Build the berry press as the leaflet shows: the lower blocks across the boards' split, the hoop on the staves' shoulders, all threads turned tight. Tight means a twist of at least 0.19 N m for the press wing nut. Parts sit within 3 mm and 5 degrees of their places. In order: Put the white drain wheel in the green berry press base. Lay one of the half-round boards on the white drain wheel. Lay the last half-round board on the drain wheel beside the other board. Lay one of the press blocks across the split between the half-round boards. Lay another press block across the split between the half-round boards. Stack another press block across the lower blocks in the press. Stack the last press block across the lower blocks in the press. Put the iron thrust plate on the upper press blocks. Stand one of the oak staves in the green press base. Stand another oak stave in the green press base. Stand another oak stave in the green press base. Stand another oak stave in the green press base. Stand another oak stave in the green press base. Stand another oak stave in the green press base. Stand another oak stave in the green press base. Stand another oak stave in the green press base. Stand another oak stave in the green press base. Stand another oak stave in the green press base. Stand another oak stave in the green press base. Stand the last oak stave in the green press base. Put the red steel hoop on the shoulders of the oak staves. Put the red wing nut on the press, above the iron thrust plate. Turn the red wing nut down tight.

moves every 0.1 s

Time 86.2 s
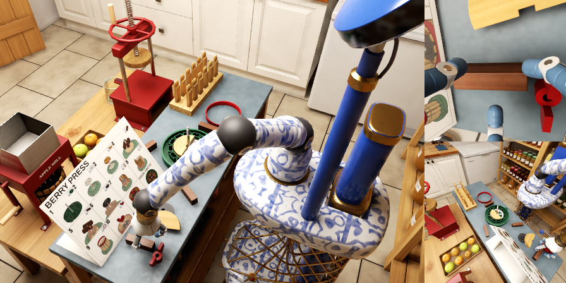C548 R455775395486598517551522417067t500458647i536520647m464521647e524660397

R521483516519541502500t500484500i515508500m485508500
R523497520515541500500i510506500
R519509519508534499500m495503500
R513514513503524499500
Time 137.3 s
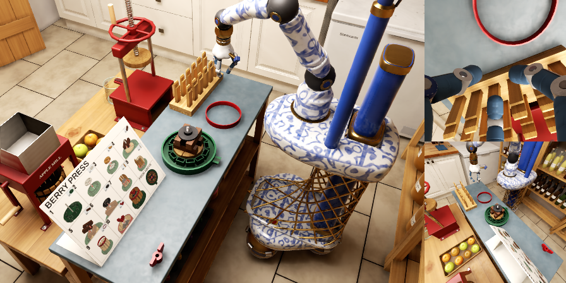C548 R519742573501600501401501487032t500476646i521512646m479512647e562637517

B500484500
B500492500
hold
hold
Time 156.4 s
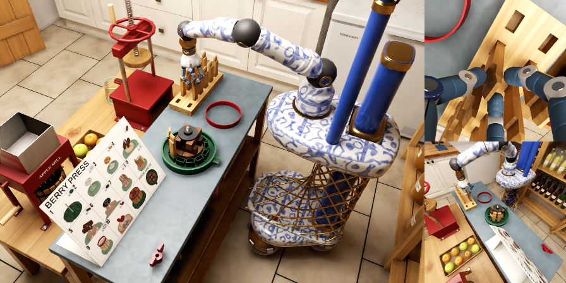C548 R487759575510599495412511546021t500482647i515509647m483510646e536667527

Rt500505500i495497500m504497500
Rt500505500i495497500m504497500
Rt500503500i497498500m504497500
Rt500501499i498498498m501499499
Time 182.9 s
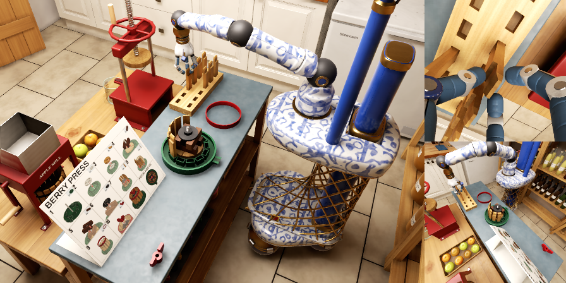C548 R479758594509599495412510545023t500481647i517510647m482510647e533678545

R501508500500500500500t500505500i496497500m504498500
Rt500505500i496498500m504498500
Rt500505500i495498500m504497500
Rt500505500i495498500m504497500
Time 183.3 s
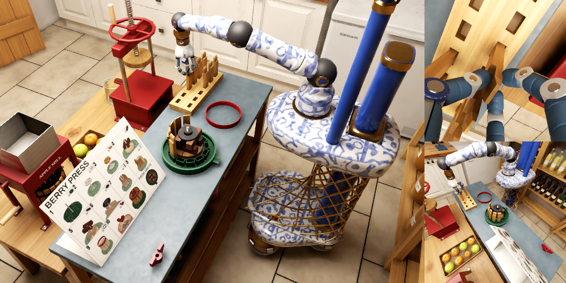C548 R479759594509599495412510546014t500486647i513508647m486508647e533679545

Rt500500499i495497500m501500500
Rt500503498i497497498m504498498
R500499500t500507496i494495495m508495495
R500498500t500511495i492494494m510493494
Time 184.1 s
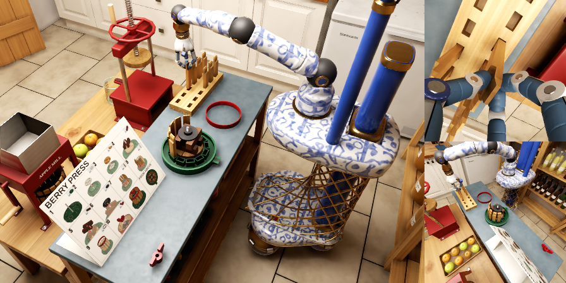C548 R479748593509599495411510545006t500487646i507506645m492507644e535675545

R504457473500493500500
R506471455500482500500
R508486442501471499500i497492497m501493498
R509498436501463499500
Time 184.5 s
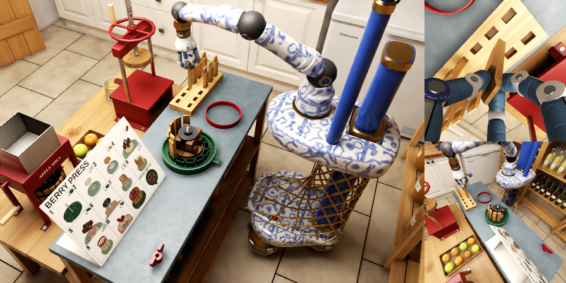C548 R482737572509600499401509514006t500487646i507506645m492506644e540661529

R510506434500458499500
R510509434500456499500t500509496i494494496m506495496e522478461
R510509435500456499500e522482466
R510508435500457499500e523483472
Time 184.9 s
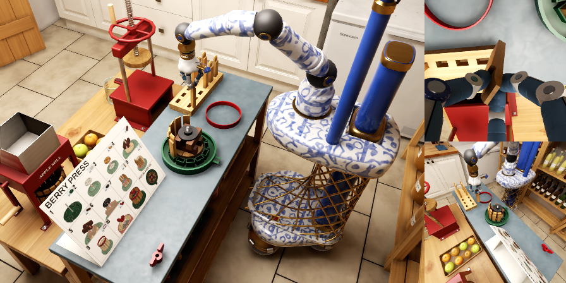C548 R487741543508600505414509450005t500487646i507506645m493507644e551650512

R510507436500458499500
R509507438500462499500
R507508445500468499500
R505510460500477500500
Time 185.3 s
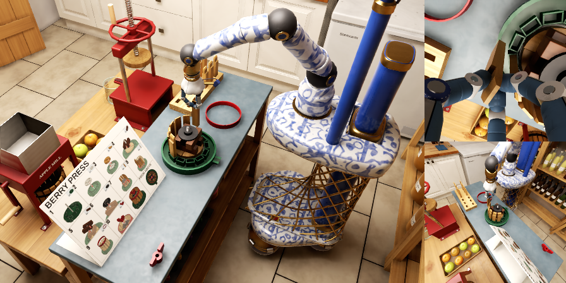C548 R491745518504599509453510412005t500487646i507506645m493507644e560644503

R504511474500485500500
R502507486500492500500
R501503494
R501501499499499500500
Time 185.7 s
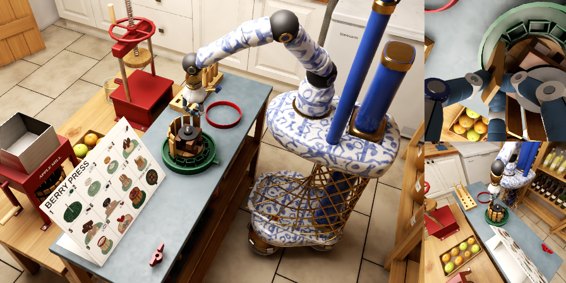C548 R492748513503599510462510408005t500487646i507506645m493507644e561644500

hold
hold
Rm504494497
hold
R499501499
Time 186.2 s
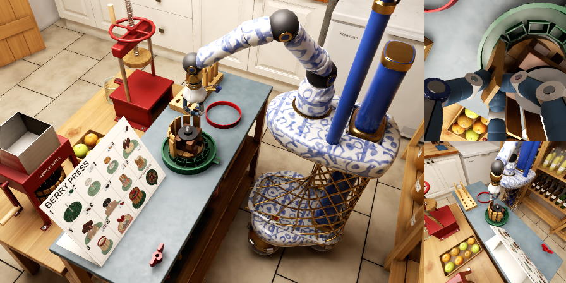C548 R493748513503600509463510408005t500487647i507506645m493506644e561644501

R499502497
R499504498
R500505499
R500505500
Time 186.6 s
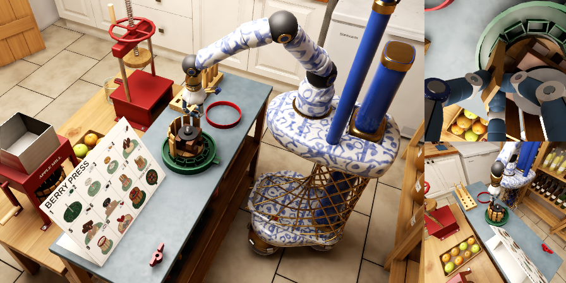C548 R492750512503600509463509408005t500487647i507506645m493506644e560645500

R500505500
R500504500
hold
hold
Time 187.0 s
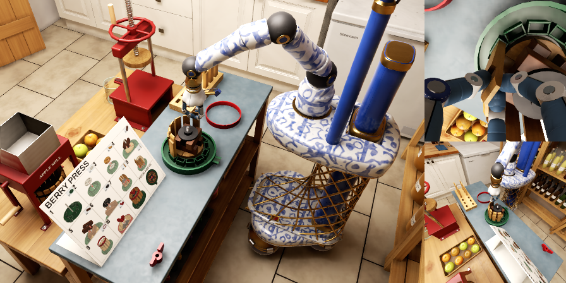C548 R492751512503600509463510408005t500487647i507506645m493506644e559646500

hold
R500506499t500505498i497496498m502496499e497505495
R500512499t500501500i500499500m500499500
R499512499t500499500i501500500m499501500
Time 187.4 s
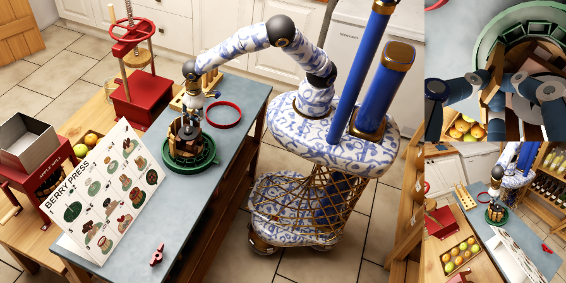C548 R492755511503600509463510408007t500486647i507507645m492507645e558647499

R500509500t500499500i502501500m499501500
Rt500498499m498501499
R500501500t500498499i503501500m497501500
Rt500494499i507503501m493503501
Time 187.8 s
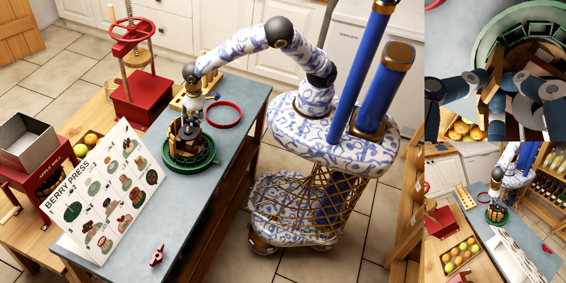C548 R492756511503600509463509408011t500483646i509508645m490508644e557648498

Rt500495500i508503501m493503502
Ri507502501m494502502
R500493500t500497500i506502501m494502501
R500477500t500497500i505502501m495502501
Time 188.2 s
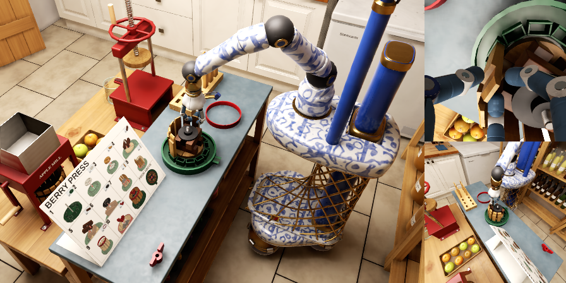C548 R492754511503600509463510408026t500478646i518511646m483511646e558648499

R501463504
R502458512m497501500
R504464525500502499500
R505479541500507499500i501500500m499500500
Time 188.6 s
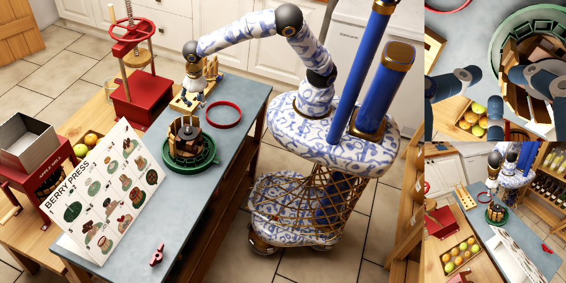C548 R493738519503600509460509409031t500476646i520512647m479512646e564641504

R506492553500514499500e497497514
R507501558500524500500
R507507560500534500500
R506509561500539500500
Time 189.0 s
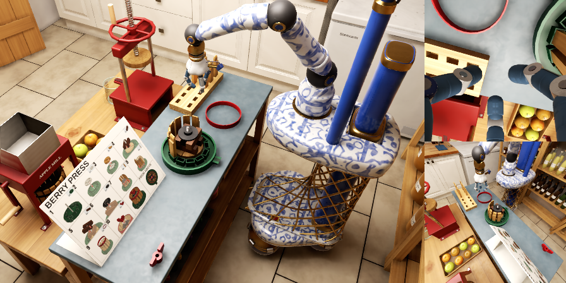C548 R495739545507600506427509433032t500476646i521512647m479512646e560642511

R506509562501542500500
R506508560501543500500e477518518
R506508560500543500500e476520522
R506508560500542501500e478521527
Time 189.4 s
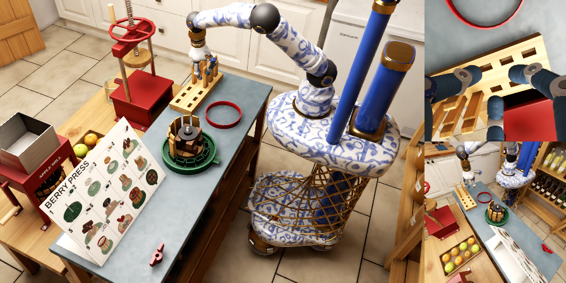C548 R497743572510599500401510492032t500476646i521512647m479512646e549649520

R507508560501539501500
R507508555501534501500
R506510546501528501500
R504512533500520501500
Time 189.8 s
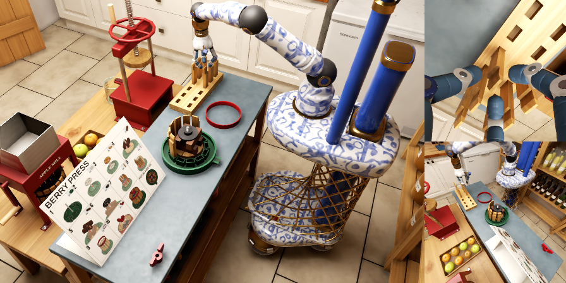C548 R499747594509600496409510539032t500476646i521512647m479512646e542658534

R503511521500513500500
R502506509501506500500
R500501502
hold
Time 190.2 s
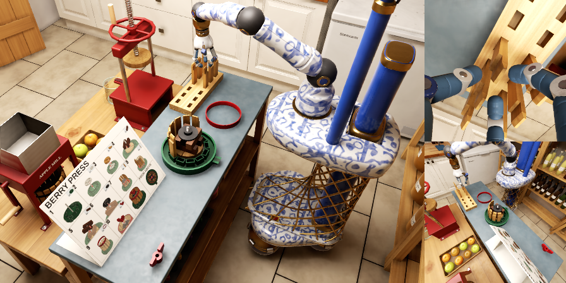C548 R500749598509600496412510547032t500476646i521512647m479512646e540662538

hold
R498512501500499500500t500504500i496498500m503498500
R497523502499498500500i495497500m504498500e491515504
R497524502t500505500m504498500e492514503
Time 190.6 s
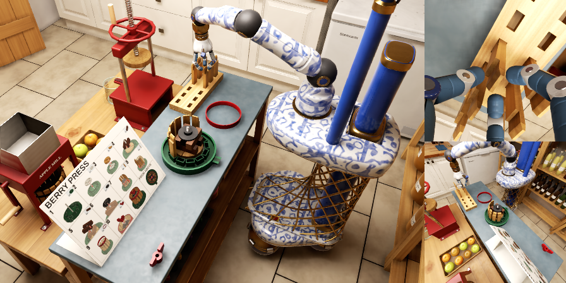C548 R499756598509599495412510546025t500480646i517510647m482511646e539665539

R499517500t500505500i495497500m504498500
R501508499t500504500i495497500m504497500
Rt500505500i495497500m504497500
Rt500505500i495497500m504497500
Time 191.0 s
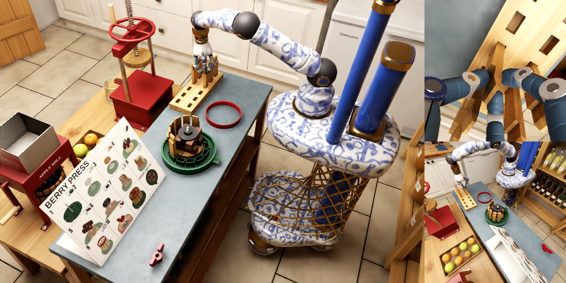C548 R499759598509599495411510545014t500485647i512507647m486508647e537667540

Rt500505500i495497499m504498500
R500499500t500499500i499500499m505497500
hold
Rm505496499
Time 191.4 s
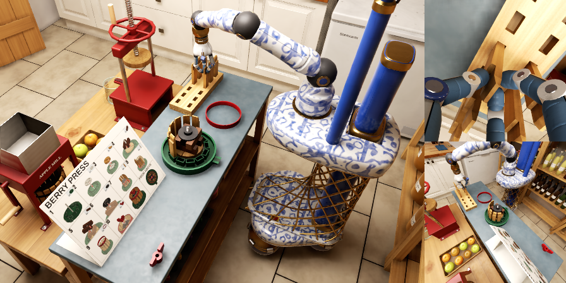C548 R499759598509599495411510545011t500484647i511507646m490506647e537667540

R500498500t500503499i499498499m502499499
R500495500t500507497i495496497m504497497
R500481500t500511496i490494495m507495495
R500467498500498500500t500511495i490493494m509493494
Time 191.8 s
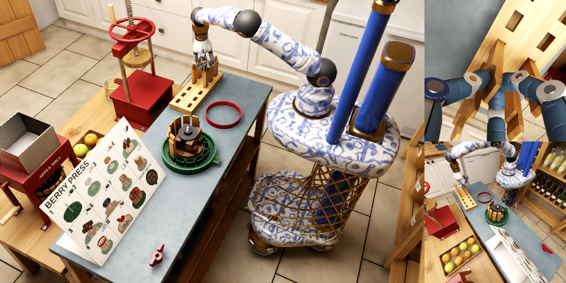C548 R499753598509600495411510545005t500486647i507506645m493506646e538665539

R501458488500492500500i493494496m507493495
R502458476500487499500
R503470460500484499500t500509496i495493497e517474468
R505485446500481500500e519474460
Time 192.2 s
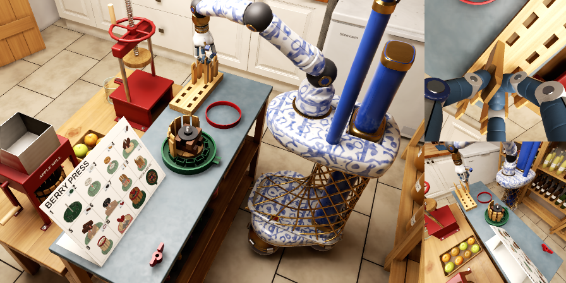C548 R500738585509600498404509526005t500486647i506506645m493506645e545654531

R505496438500479500500
R506503437500478499500
R505507437500477499500i496493496m506492495
R504508436500477499500
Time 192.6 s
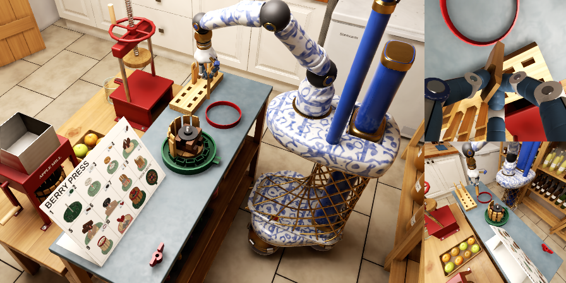C548 R503740557509600502401509492005t500486647i506505645m493505645e556644515

R501507437499477499500e519491474
R498506437499477499500t500510495m505492496e516495475
R496506437500478500500e513497478
R495506438500480500500e511500479
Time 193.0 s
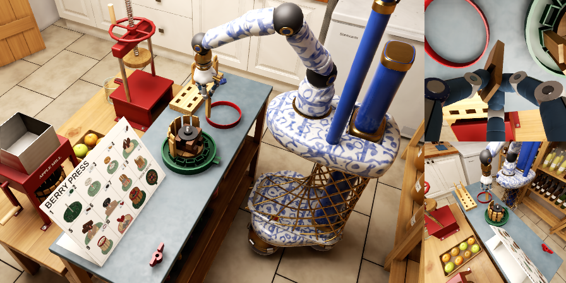C548 R503743529508600505410510459005t500486647i506505645m493505645e564641504

R494507442499482499500e506504481
R493508448499485499500e502506483
R494508462499489500500i497493497m504492496e500505487
R496509476499493501500
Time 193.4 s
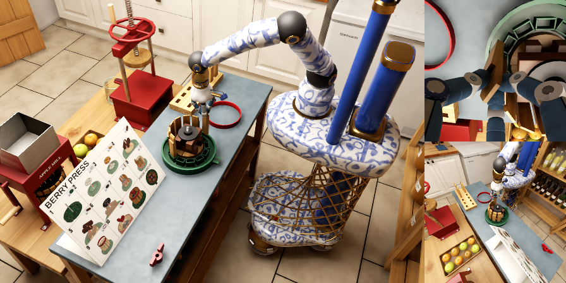C548 R501746509508599506420510441005t500486647i506505645m493505645e566643496

R498507488499496500500
R499503495
hold
hold
hold
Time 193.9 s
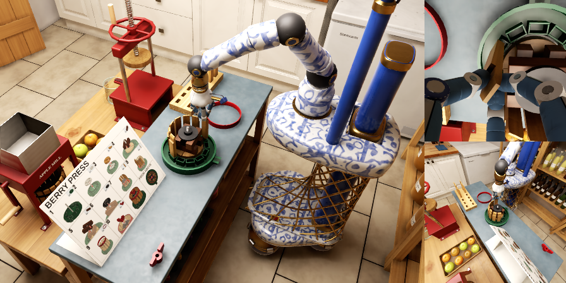C548 R500748507508600506421510439005t500486647i506505645m493505645e565644495

Ri498492498m503492497
hold
hold
R499500499
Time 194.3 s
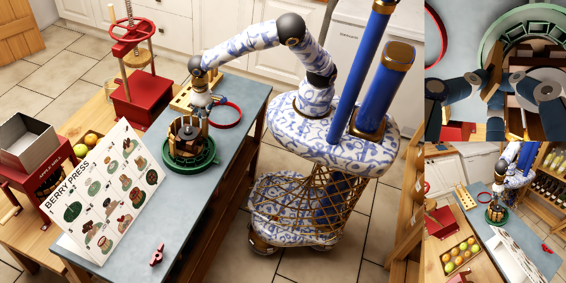C548 R500748507508600506421510439005t500485647i507505645m493505646e565644495

R498501498
R497501497
R497502497
R498504499
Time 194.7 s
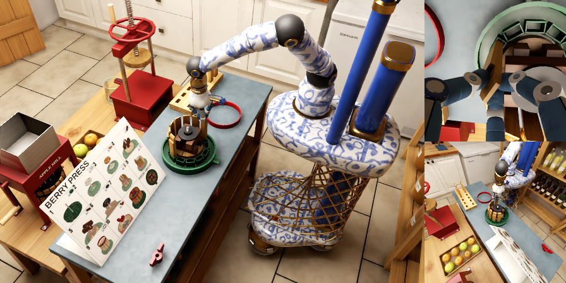C548 R499748506508600506421510439005t500485647i507505645m493504646e564645494

R499505500
R500505501
R501505501
hold
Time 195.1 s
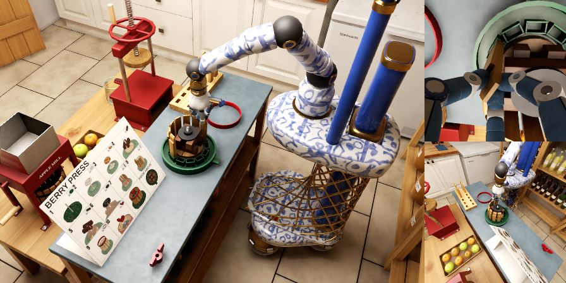C548 R499751506508600506421510439005t500485647i507505645m493504646e563646494

R500501500
hold
Rt500512494i499492497
R500501501t500509495i498495497m503495497
R500505501t500504498i500498499m501498499
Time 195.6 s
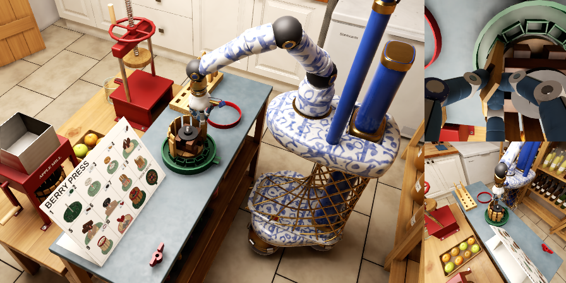C548 R499752506508600506421510439005t500485647i507505645m493505646e563646494

R500511501t500499500i500500501m499500500
R500512500t500499500i501501500m499500500
R499509500t500498500i502501500m498501500
R500504500t500498500i503501500m497501500
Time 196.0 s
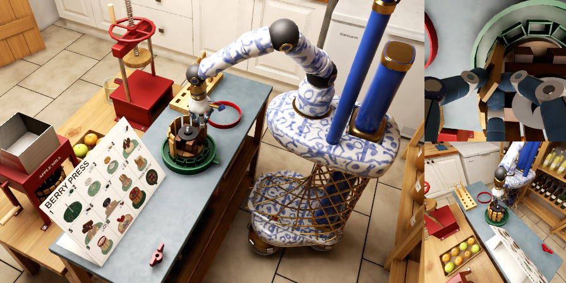C548 R499756506508600506421510439009t500483647i508506645m492506646e560648494

R500501500t500495499i506503500m493503500
Rt500494500i509504501m491504501
Rt500497500m493504501
hold
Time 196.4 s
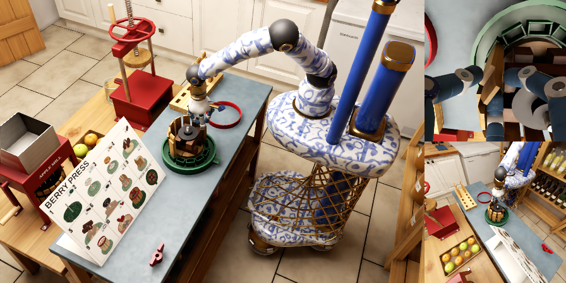C548 R499756506508600506421510439024t500478647i516510646m483510646e560648494

R501494500t500499499i505503500m496503500
R501479500i504502500m496502500
R500464503t500498500e514487504
R499458511501502500500
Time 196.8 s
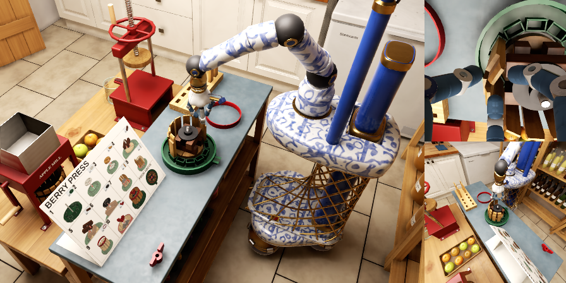C548 R499745507508600506421510439031t500476646i520512646m480512647e564645495

R497461523500505500500
R494474540500510500500
R493489553500515500500
R492500558500518500500
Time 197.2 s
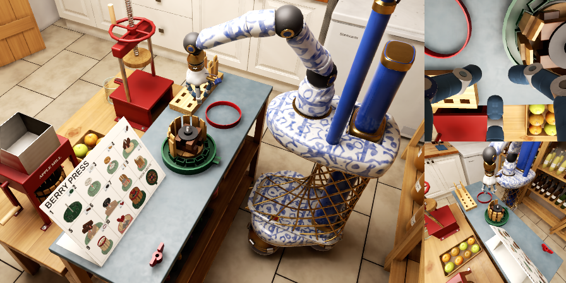C548 R496736526508600504412509454032t500476647i520512646m479512647e564642502

R492506559500519500500e477512516
R492509560501521500500
R492509560501522500500
R492508560500522501500
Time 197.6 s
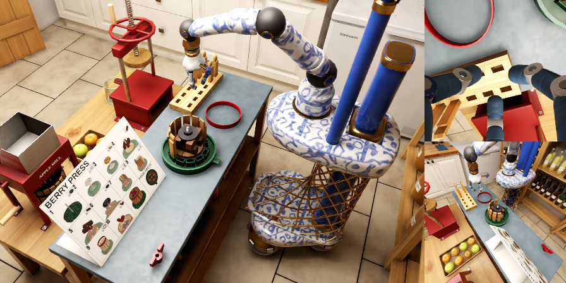C548 R491740552510599501402510485032t500476647i520512646m479512647e553648511

R492507561500522501500
R492506561501522501500e476524531
R492506560501522501500
R492506559500521501500
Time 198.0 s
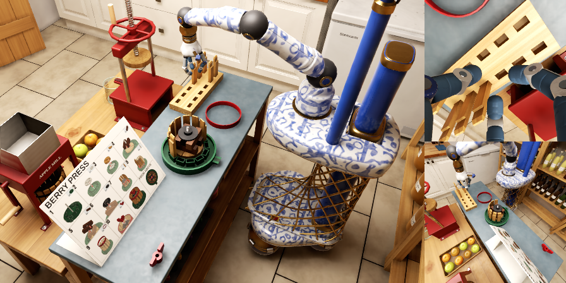C548 R487743578510600498402510519032t500476647i520512646m479512647e542658526

R494506559500519501500
R495507556501517501500
R496509548501514501500
R498512534500510501500
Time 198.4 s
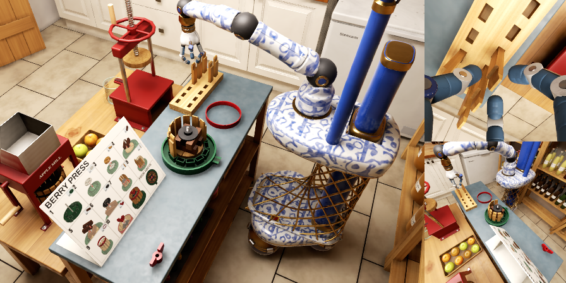C548 R485746601509600496410510542032t500476647i520512646m479512647e537671545

R499513522500507501500
R499507510
hold
hold
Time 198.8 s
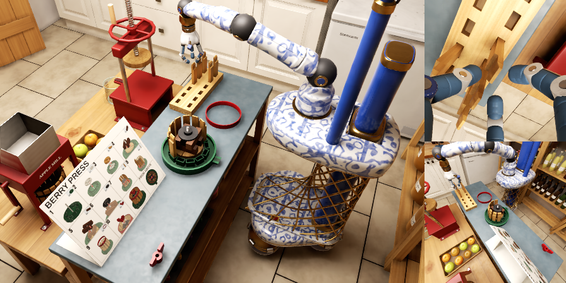C548 R484749605508600495412509546032t500476647i520512646m479512647e536675551

hold
R500512501500500499500t500504500i497498500m503498500
R501523502t500506500i496498500m504498500
R500524502m504498500e495513500
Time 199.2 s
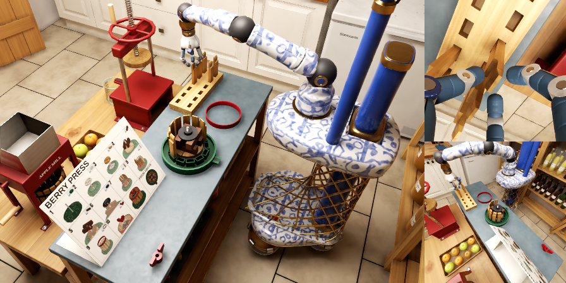C548 R484756606509599495412510546025t500480647i518510646m482510647e535677552

R500517501t500506500i496498500m505498500
R500508500t500505500i496498500m504498500
Rt500505500i496498500m504497500
Rt500505500i496498500m504497500
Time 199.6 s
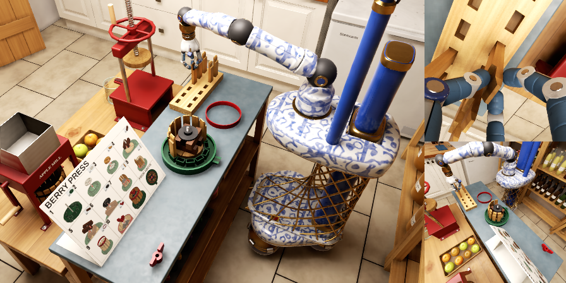C548 R484759606509599495412510546015t500486647i514509647m486508647e534680551

Rt500506500i496497500m505497500
Rt500502499i499499499m502499499
Rt500505497i495496497m505496497
R500497500t500508495i492494494m508494494
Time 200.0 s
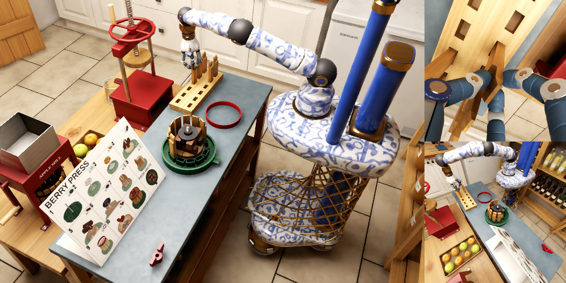C548 R484759606509599495412510546011t500487647i512508646m489508646e534680551

R501483500t500510495i491493494m509493494
R501466498500499500500i493494496
R503456490500497500500t500510495i496494498m505493497
R505454479500495500500t500509495i494494497m506494496
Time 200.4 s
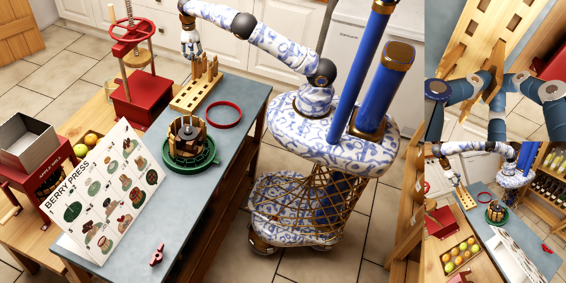C548 R485744603509600496410509543006t500488647i508507644m493507645e537673549

R509465463500493500500
R512478450500492499500e511465453
R514490443500492499500e513469450
R514499441499491499500e517472453
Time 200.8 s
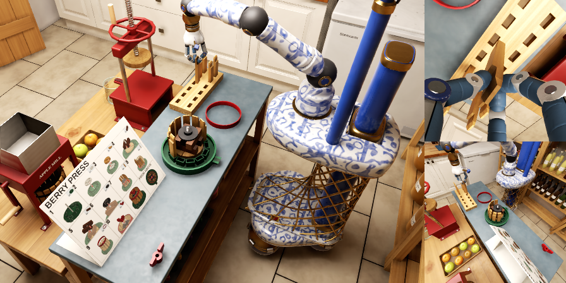C548 R491736581509600497406509532005t500487646i507507644m493507644e542658531

R516504440499491499500e520475457
R516507440500490499500
R516507441500490499500
R516507442499491500500
